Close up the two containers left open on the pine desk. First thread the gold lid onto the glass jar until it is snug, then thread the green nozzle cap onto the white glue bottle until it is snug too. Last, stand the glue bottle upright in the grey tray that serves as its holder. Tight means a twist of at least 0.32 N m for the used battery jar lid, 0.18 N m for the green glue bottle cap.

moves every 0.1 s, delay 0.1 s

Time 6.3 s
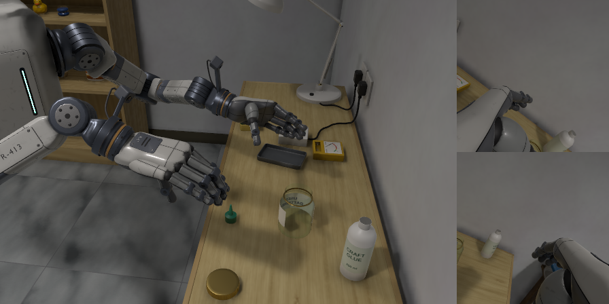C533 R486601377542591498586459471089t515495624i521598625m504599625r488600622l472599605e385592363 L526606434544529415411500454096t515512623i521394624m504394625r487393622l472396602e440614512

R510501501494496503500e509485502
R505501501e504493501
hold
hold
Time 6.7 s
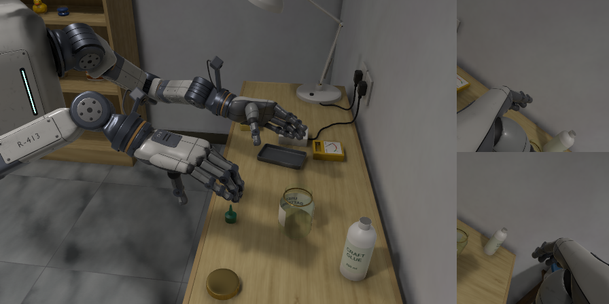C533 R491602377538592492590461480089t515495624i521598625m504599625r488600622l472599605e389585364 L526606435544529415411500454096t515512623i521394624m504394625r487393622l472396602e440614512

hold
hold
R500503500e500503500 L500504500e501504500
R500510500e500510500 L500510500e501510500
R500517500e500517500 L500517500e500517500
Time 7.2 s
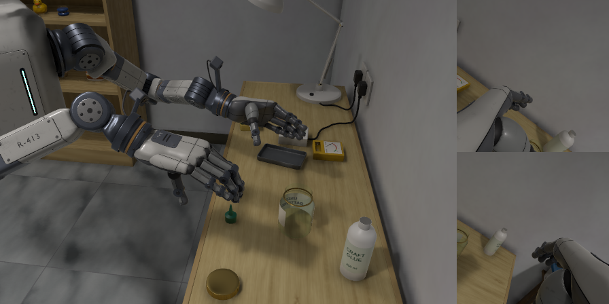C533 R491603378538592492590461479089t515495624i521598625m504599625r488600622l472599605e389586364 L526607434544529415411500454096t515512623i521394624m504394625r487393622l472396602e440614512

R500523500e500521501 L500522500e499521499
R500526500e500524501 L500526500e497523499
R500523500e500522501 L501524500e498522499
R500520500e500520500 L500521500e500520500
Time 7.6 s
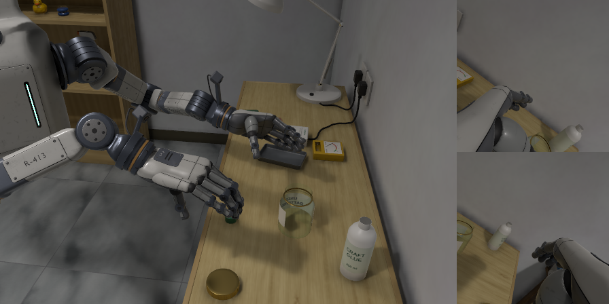C533 R491614378538592492590461479089t515495624i521598625m504599625r488600622l472599605e388597364 L526618435544529415411500454096t515512623i521394624m504394625r487393622l472396602e439625511

R500519500e500519500 L500519500e500520500
R500519500e500519500 L500519500e500520500
R500518500e500518500 L500518500e501519500
R500520500e500520500 L500520500e500520500
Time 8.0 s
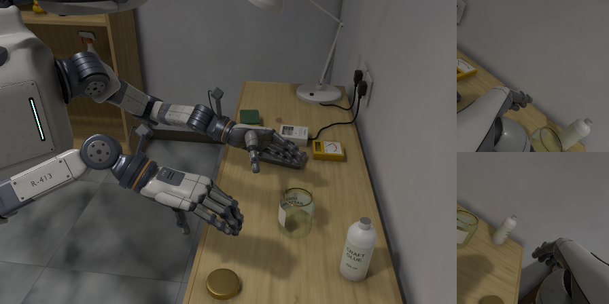C533 R491621378538592492590461479089t515495624i521598625m504599625r488600622l472599605e388604364 L527625435544529415411500454096t515512623i521394624m504394625r487393622l472396602e439632511

R500521500e500521500 L500520500e500520500
R500520500e500520500 L500519500e501519501
R500516500e501517500 L500516500e502518501
R500510500e501513500 L500511500e503514501
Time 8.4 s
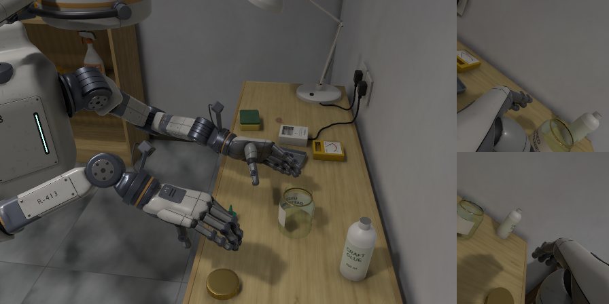C533 R491631378538592492590461479089t515495624i521598625m504599625r488600622l472599605e388615364 L527635435544529415411500454096t515512623i521394624m504394625r487393622l472396602e440643512

hold
hold
hold
hold
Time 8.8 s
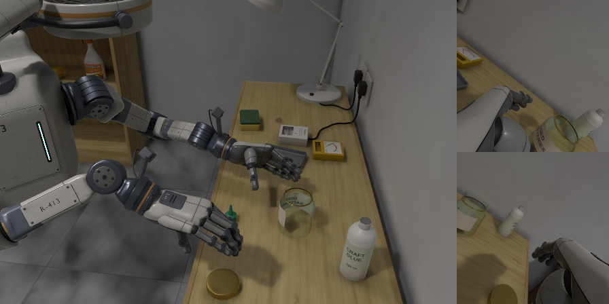C533 R491632377538592492590461479089t515495624i521598625m504599625r488600622l472599605e389616364 L526636435544529415411500454096t515512623i521394624m504394625r487393622l472396602e440644512

hold
R502505499501501503500 L503504495
R504510499502502507500e507490504 L506507489
R507515499503502510500e512483507 L509510483
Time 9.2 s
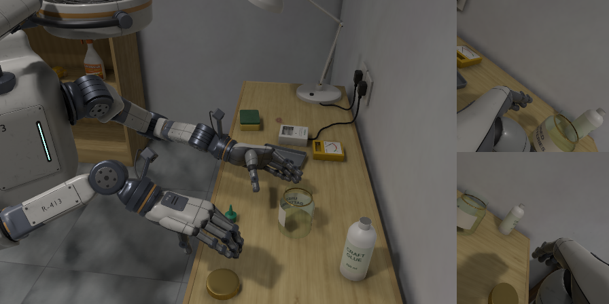C533 R492635377534594493591465478089t515495624i521598625m504599625r488600622l472599605e390614365 L528638432544529415411500454096t515512623i521394624m504394625r487393622l472396602e442645510

R508518498503503513500t500501500m500499500r500499500e516481513 L511512480t500499500r500502500l500501501
R509522498504503515500e519481519 L512512478500501500500t500495502i500503501m500502500
R510525498504503515500i500499500r500497500l500498501e522483526 L512510477t500497501m500504500r500503500l500502501
R508528498503503512500t500506501i500497501m500498500e518490526 L511507478t500493502m500502500
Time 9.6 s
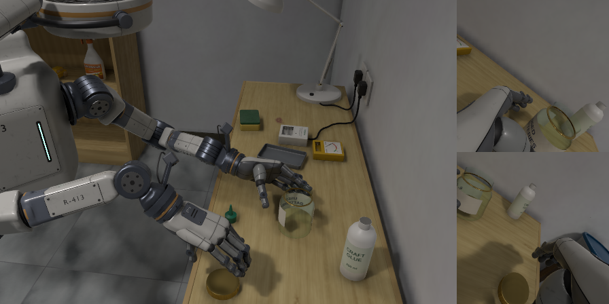C533 R495644376513599497595487472088t515496624i521598625m504599625r488598622l472599605e398606373 L533643423543529415411500455096t515509624i521397625m504396625r488396622l472397603e447649502

R506529499503503509500t500504500i500496500m500496500r500496500l500499500e515496526 L510505481t500499500i500502500r500503500l500502501
R503525498t500508501i500496501m500498500l500498501e510503516 L507504485t500496501i500503501m500501500
R501518499t500500499i500498500m500497500l500499500e504506505 L505502489t500502499i500501500m500501500r500501500
R500511499t500506500i500498500m500497500l500498501 L503501494m500502500
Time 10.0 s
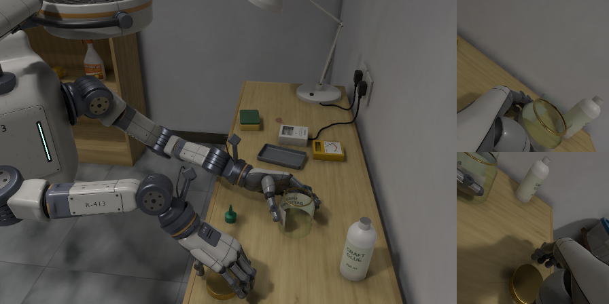C533 R496654376505600499595496469077t515502625i521594626m504596625r488595622l472596606e403606381 L536645416543529415411500455092t515505625i521399626m504397625r488398622l472399604e451650495

Rt500497499i500500499m500499500
Rt500498500 Li500497499
Rt500496500 Li500496498
Li500495498
hold
R500501500t500505500i500494500m500495500r500495500l500489502 Lt500493500i500494498m500505500r500505500
Rt500505500
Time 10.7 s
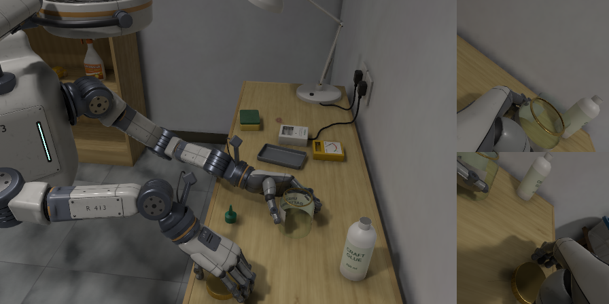C533 R496655376505600499595495469080t515499624i521593625m504594625r488594622l472595607e403607381 L537645416543529415411500455092t515507624i521401626m504399625r488398622l472399604e452650495

R500502500t500505500i500494500m500495500r500495500l500490501 Lt500494500m500505500r500505500
Rt500506500i500494500m500495500r500495500l500493500 Lt499494500m500505500r500505500
Rt500506500i500494500m500495500r500495500l500494500 Lt499493500m500505500r500505500
Rt500506500i500494500m500495500r500495500l500493500 Lt500493500m500505500r500505500l500497498
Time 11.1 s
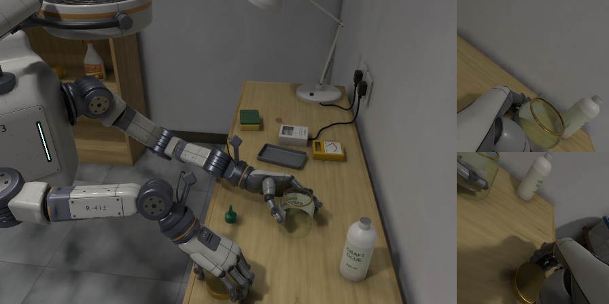C533 R496655376505600499595495469069t515502624i521585625m504587625r488587622l472581609e403607381 L537645416543529415411500455080t515498624i521399626m504406625r488406622l472399604e452650495

Rt500507500i500495500m500495500r500495500l500493500 Lt500494500m500505500r500505500
Rt500507500i500495500m500495500r500495500l500494500 Lt500500501m500505500r500505500
Rt500507500i500495500m500495500r500495500l500494500 Lt500494500i500499500m500501500r500498500
Rt500502500i501500500m500495500r500495500l500495500 Lt501481499i500506502m500504500
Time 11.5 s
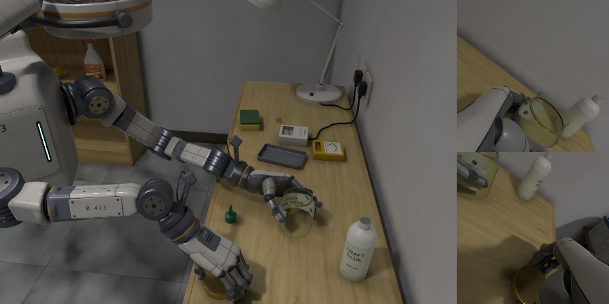C533 R496655376504600499595496469061t515505624i521580625m504582625r488582622l472573609e403607381 L537645416543529415411500455076t515495624i521399626m504410625r488410621l472396602e451650495

Rt500508501i500498500m500499500r500495500l500505500 Lt502468496i500512503m500506500l500501501
Rt501521499i500492499m500497499 Lt502468495i500515503m500511499r500503500
Rt502533496i499485498m500494498 Lt501469494i500514502m500514498r500505500
Rt502536494i499483497m500491498 Lt502469494i500514502
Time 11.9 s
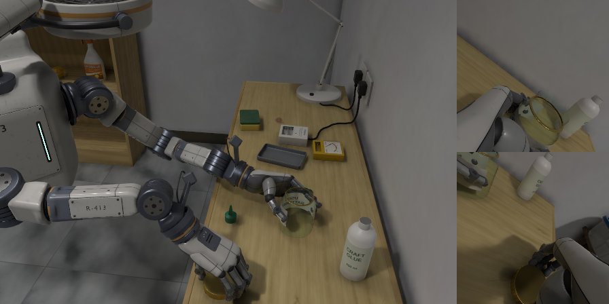C533 R496655376504600499595496469058t515507624i521579625m504580625r488575622l472575609e403607381 L537645416543529415411500455070t515491625i521402627m504408625r488408621l472397603e451650495

Ri499481497m500489498r500498500l500499500 Lt502468494r500505500
Rt503534494m500488498r500496499 Li500509501
hold
Rr500496499
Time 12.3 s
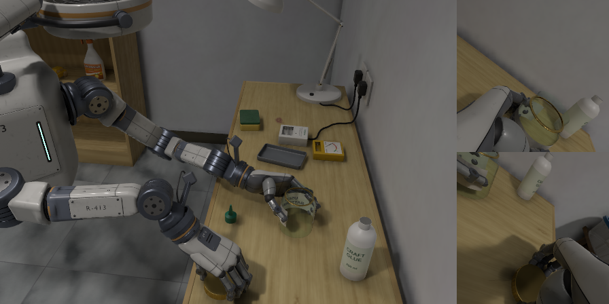C533 R496655376504600499595496469056t515508624i521578625m504580625r488574621l472575609e403607381 L537645416543529415411500455068t516491625i521406627m504409625r487409621l472397603e451650495

hold
R501500500 L500498500
R500494500e500492501 L500492500e500492500
R500484500e500483501 L500483500e499483499
R500476499t501535493i500481496e500477501 L500475500500500499500e500477500
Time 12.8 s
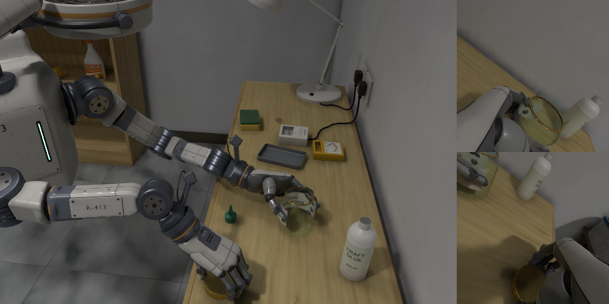C533 R496654376504600499595496469056t516508624i521578626m504580625r487574621l472575609e403606381 L537644416543529415411500455068t516491625i520407627m504409625r487409621l472397603e452649495

R500474500500500500500e500476500 L500473500e502476501
R500474500e500476500 L500474500e502477501
R500477500e500478500 L500476500t500468494i500507501m501514499r500503500e501479500
R500479500e500480500 L499479500e500480500
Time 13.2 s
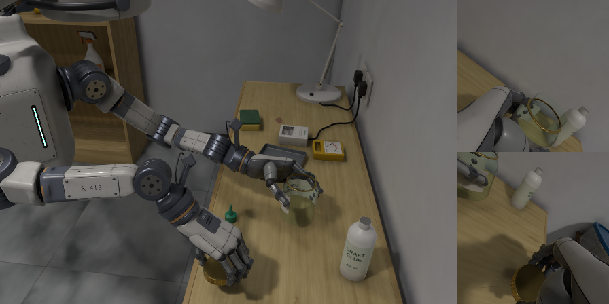C533 R496642376505600499595495469056t516508624i521578625m504580625r487574621l472575609e403593381 L537631416543529415411500455068t516491625i520406627m504409625r487409621l472397603e452637495

R500482500e500481501 L499482500e499481500
R500488500e500485501 L500488500e497484499
hold
hold
